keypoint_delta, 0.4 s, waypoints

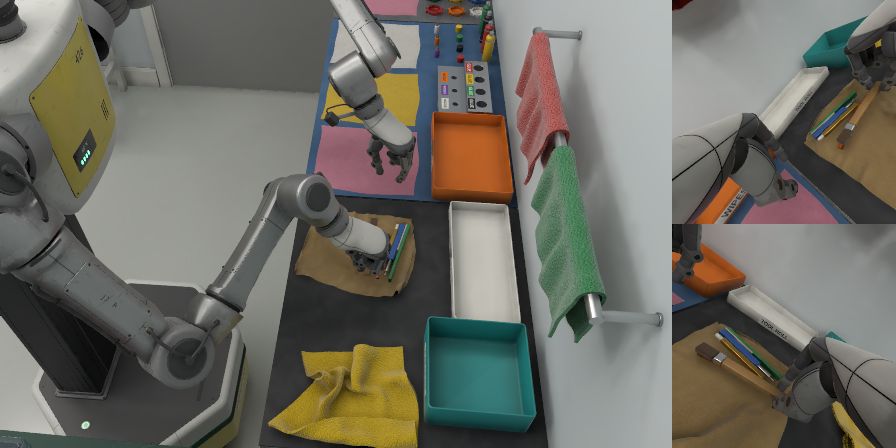R 60 993 721, 2 100 -1, 99 -2 -17, 1, tips 16 38 135, 18 61 136, 7 49 68, -11 47 60. L 112 958 944, 0 100 -1, -87 0 48, 16, tips 15 -28 134, 16 -74 136, 7 -47 80, -11 -43 71. Base. Camera 1036, 0 77 64, 100 0 0

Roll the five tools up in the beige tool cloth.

R520500498506500501496500498t503527489i504473488m500500500r500499500 L500500500504500498496500502t500500500i500500500m500500500r500500500 B500500500
